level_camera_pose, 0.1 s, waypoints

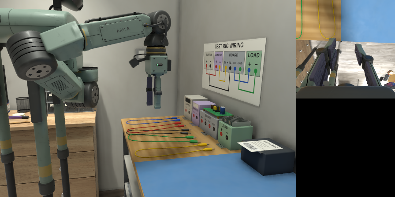R 24 152 720, 0 100 0, 23 0 -97, 40. Base. Camera 1194, 0 19 98, 100 0 0
R506538430500600500523500403040 B500500500

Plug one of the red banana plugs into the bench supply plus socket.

R511543448500600500526500403026
